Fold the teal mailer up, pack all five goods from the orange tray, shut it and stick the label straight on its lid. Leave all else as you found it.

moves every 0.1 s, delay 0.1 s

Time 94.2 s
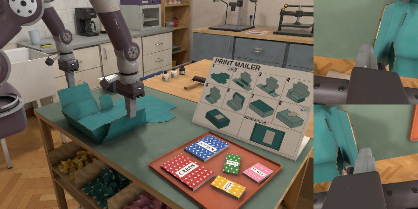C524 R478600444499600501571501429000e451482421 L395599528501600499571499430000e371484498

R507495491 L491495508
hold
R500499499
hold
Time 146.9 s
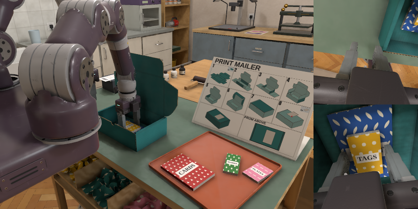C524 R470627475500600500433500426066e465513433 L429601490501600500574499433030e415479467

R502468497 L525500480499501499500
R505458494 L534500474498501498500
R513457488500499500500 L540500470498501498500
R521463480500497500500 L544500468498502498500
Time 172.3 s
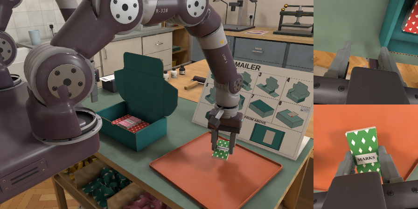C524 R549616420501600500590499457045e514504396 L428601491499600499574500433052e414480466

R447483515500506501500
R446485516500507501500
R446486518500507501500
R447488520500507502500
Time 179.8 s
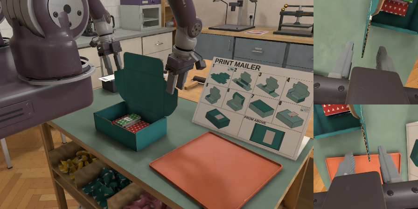C524 R514582459483597517569500572045e496474411 L453581516519597485435501424044e419474483

R500502499500501499500
R498500497500505500460 L498499497500496500460
R495499495500511500460 L496499494500489500460
R490499493500521500460 L494499489500478500460
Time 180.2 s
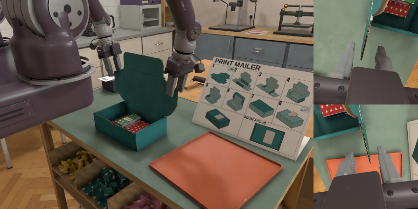C524 R514583458484597518575500566012e496474411 L452582515520597486441501419009e419474483

R485499492501533500488 L493498485500467500500
R481499492500541501500 L494498481499459500500
R479498495498544502500 L497498478498456502500
R480497501496545503500 L502497479496455504500
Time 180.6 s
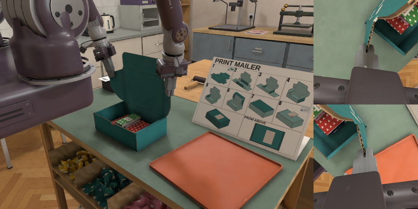C524 R508583455494597523597500526002e491469410 L450582510524597497484501401002e418469479

R482497507494545504500 L509496482495455506500
R484497512492543505500 L514496485495457507500
R486496516492541504500 L518496487495459508500
R487496516492538502500 L519495488496462507500
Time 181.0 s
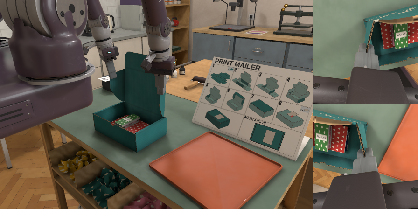C524 R502582458503599513592502461002e485465416 L453581503513599505548498412002e424463474

R488497514494532501500 L517496489498468506500
R491498509497520500500 L512497491500480503500
R497499501501499501500 L503498496500501499500
R503500494504480501500 L494499502500520495500
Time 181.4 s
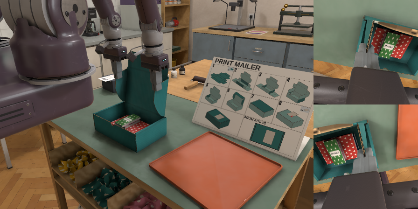C524 R499581463506600503569498428002e480468421 L458580501503600506579502438002e431464470

R507501489507467500500 L488500506501533493500
R509502486508460499500 L486501508503540492500
R510502486509457497500 L486501509504542492500
R510502488508458496500 L487501509505541493500
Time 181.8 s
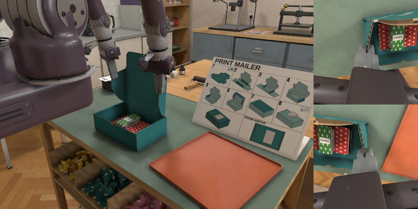C524 R502582458502599516594503467003e484465417 L453581504516599504542497409003e425463473

R509502492506466496500 L490501507505533494500
R506501494504477497524 L494501504504523496500
R503500496502487498500 L498500501502513498500
L499499500
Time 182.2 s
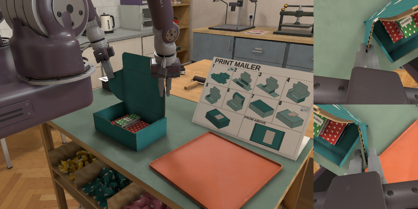C524 R505583455498597524600500508026e488467411 L449582507524597501502500400002e418466476

hold
hold
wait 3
R500499498 L499498498
hold
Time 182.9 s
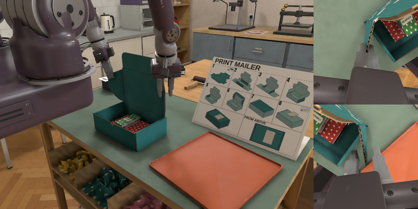C524 R506583455498597524599500511027e488467410 L449582507525597500500501400002e418466476

hold
hold
R500491498
R500483498
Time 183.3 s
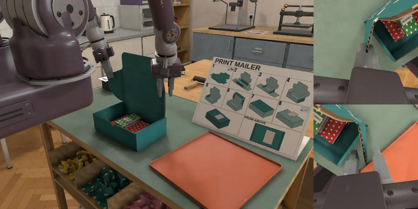C524 R506583455498597524599500511027e488466410 L449582507524597501500501400002e418466476

R504473502501502501500
R509467507501505502500
R518467518501510503500
R523472527501515505500
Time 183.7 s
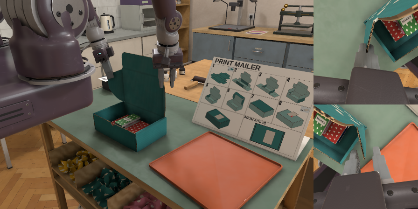C524 R509571457497597525600501505027e488459407 L449582507524597501500501400002e418466476

R520477535502518507500
R511480539502520508500
R494484539502521508500
R477487537503521508474
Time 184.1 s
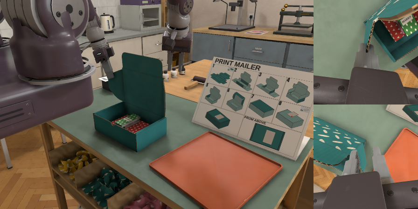C524 R515563471495596528598510483027e490461411 L449582507524597500500500400002e418466476

R465491534503521509500
R459493532503521509500
R455496530502520509500
R454496530502518509500
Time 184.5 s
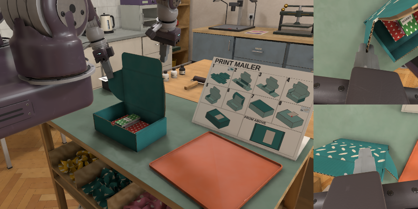C524 R501559487493594532584523451000e481462418 L449582507524597501500501400002e418466476

R453498528502514507500
R453499526502509504500
R455499521501504502500
R458499515
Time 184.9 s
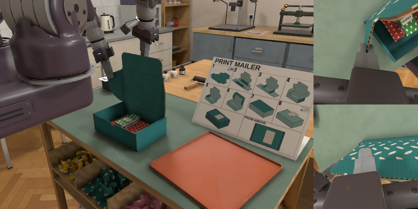C524 R484559498492593535573530438000e474464423 L449582507524597500500500400002e418466476

R465499503
R470501491501499501500
R475506482499499503500
R478511478496498505500
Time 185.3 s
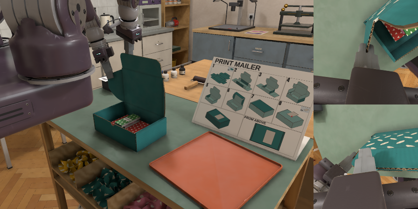C524 R468559500491593535572531437000e465463423 L449582507525597500500500400002e418466476

R481519476492496507500
R485524477491496508500
R491530477491496507500
R496532478493497505500
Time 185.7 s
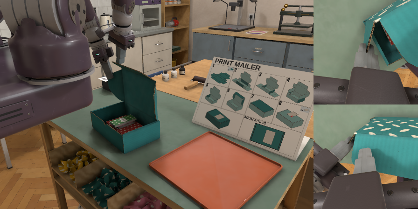C524 R461566492481595526571531437000e466466425 L449582507525597500499500400002e418466476

R499531482495498503500
R501529488
R504528493498499501500
R506524500
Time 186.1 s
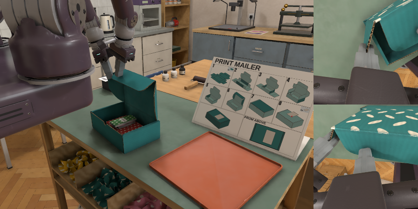C524 R461576487478595521572531437000e467471427 L449582507525597500499501400002e418466476

R507518504
R507512504
R506505500
R506500493499500498500
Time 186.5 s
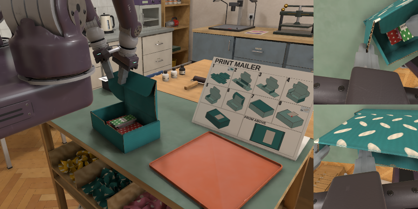C524 R463584489477595520572531438000e469478429 L449582507524597500500500400002e418466476

R512494481496500495500
R518489472494500493500
R525483466493501491500
R531479463491500490500
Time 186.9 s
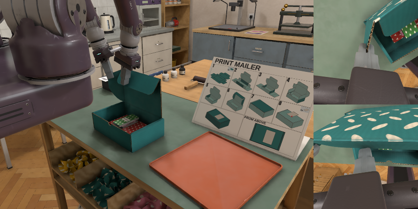C524 R467582483482597516573524436000e469474427 L449582507524597500500501400002e418466476

R534478466491500490500
R535480471491500490500
R528484479493500492500
R519489486495500494500
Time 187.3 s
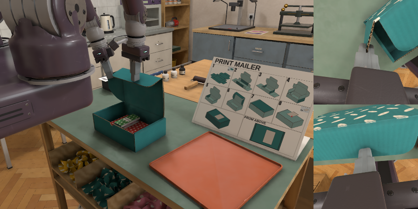C524 R482573469496600504575505435000e473463421 L449582507524597500500500400002e418466476

R510494493
hold
R501499498499500499500
hold
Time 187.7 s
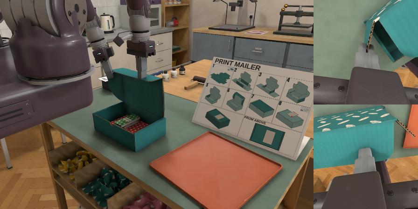C524 R486571467500600501576501435000e473462420 L449582507524597500500500400002e418466476

hold
L500498499500500499524
hold
hold
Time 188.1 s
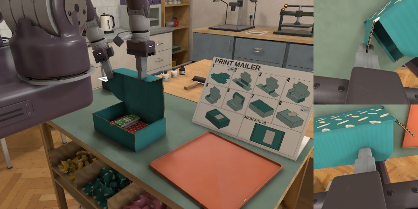C524 R486571467500600500576500435000e473462420 L449582507524597500500500400003e418466476

L500499498500500500500
hold
R506499496502501500500 L500495498
R513499493505501501500 L499490497500499499500
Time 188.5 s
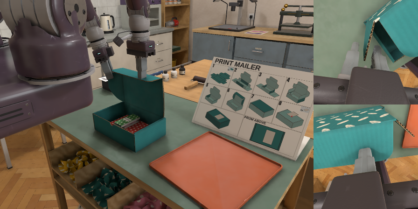C524 R486571467500600500576500434000e473462420 L449582507525597500500500400026e418465476

R525498489508501502500 L498482497499494498500
R534499486512502503500 L498478499498488496500
R539503485516503504500 L501480505493479492500
R539507486519503504500 L504487511488471489500
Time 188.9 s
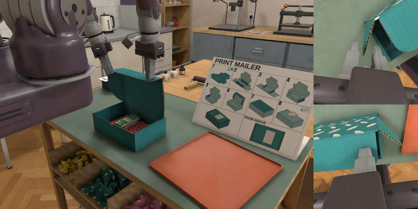C524 R495571464498599511574509433000e480459416 L449576507528596501508499400026e415461474

R535514489521503504500 L506499513484468487500
R528520493522504505500 L507509511482467487474
R517522497520503504500 L508516505482470487500
R507520500518502503500 L509520499483473488500
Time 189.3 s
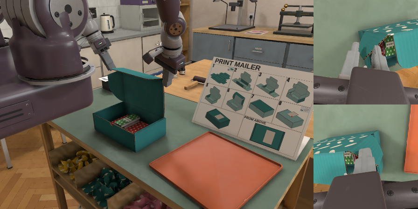C524 R510578459491590542568536436000e492470403 L451576512546589497552471420000e410467480

R498513504513502502500 L509518494488481492500
R492505506 L509511491493489495500
R488500508 L509505488
R486499508 L509501487499499499500
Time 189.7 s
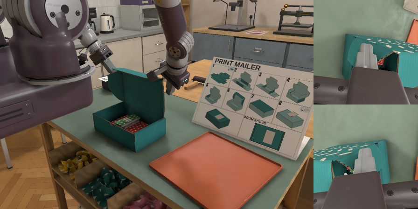C524 R509583461491583554565546440000e490476400 L455582510556583496565453440000e411473482

R486499507 L509500487
R487499507 L508500487
R487501503 L504501487
R487502498 L498502487
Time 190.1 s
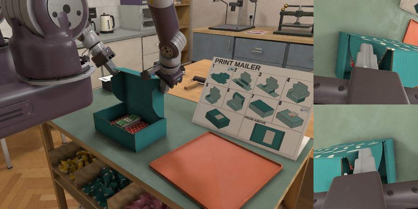C524 R505583463491583554565546440000e487476401 L459582505556583496565453441000e413472479

R484505491501499501500 L492505484
R481508487 L488508481
R479512485 L486513479
R480516486 L486516479
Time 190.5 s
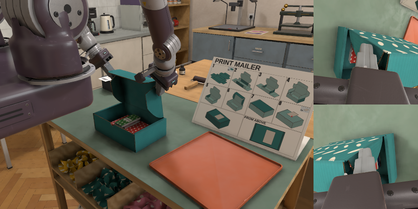C524 R501584460492583555565546440000e485477398 L455583501556583497565453441000e412472478

R481519487e495510499 L487519480
R482521488e497511501 L489521482e499509501
R484523490e498514502 L491523484e501508504
R486525492 L492525485
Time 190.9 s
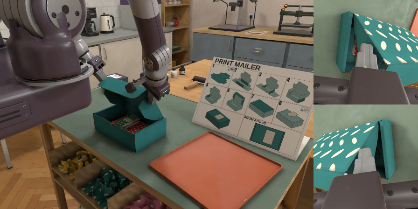C524 R494590453492583555565546440000e482480396 L449589494556583497565453441000e409476477

R488525493e501517506 L493526486e500514504
R488524493 L493525487
R490523494 L494524488
R492521496e504516510 L496522490
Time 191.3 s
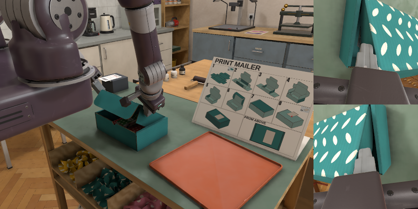C524 R490602448491583555565546440000e482489396 L445600489556583497565453441000e408486480

R494515498 L498517493
R495510499e504507509 L500511495
R497504500e503504506 L500505496
hold
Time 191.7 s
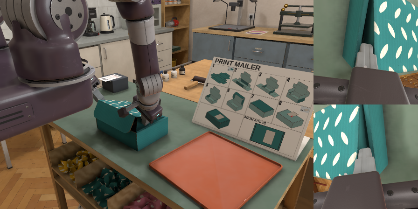C524 R488607447491583555565546440000e483492399 L444606488556583496565453441000e408490480

hold
hold
R500499498 L499499498
R502497495e506497502 L497497501e498499499
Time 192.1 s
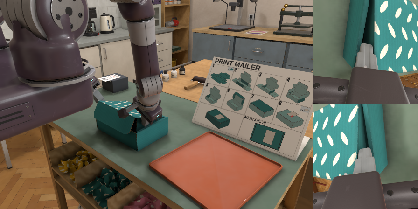C524 R488607447491583554566546440000e484492400 L444606488556583496565453441000e408490480

R501490490 L497491508500501501500
R498482484499499500500 L500482516500501503500
R493472477496499500500 L508471522499502506500
R486463474494498500500 L515462525498503509500
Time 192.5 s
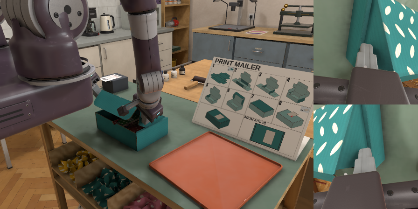C524 R488600441490585552566545440000e484484396 L444600494552585495566455440000e408483481

R479460477492497501500 L522458523497504512500
R473462485490496501500 L527459517497505513500
R467471501489496501500e482462516 L533469501497505514500e517481496
R462480517490496502500 L537479485497505514500
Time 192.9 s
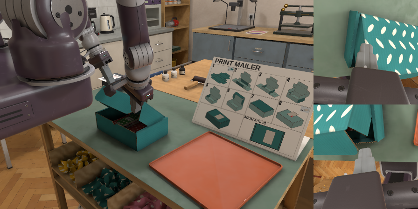C524 R478585435489591541568537437000e476466395 L455584500536593487570465438000e418469479

R460490528491496502500 L538489472498504513500
R463497532493497502500 L535496466498503511500
R470499527496498501500 L527498470498502506500
R479499518498499501500 L517498479499501503500
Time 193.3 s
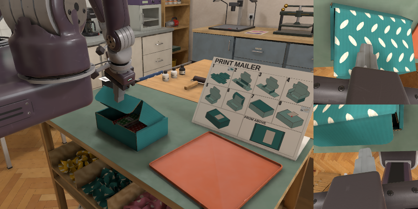C524 R464583447486594530570531436000e467462408 L469582489520597483571474435000e432467471

R488498509 L508498488499500501500
R495499502500499501500
hold
hold
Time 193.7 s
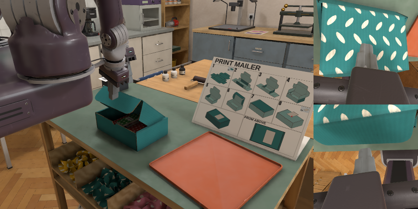C524 R461583449486595529571530436000e466462411 L471581486519597483572474435000e434467469

hold
hold
R500501500 L498502497
R500505500 L496504495
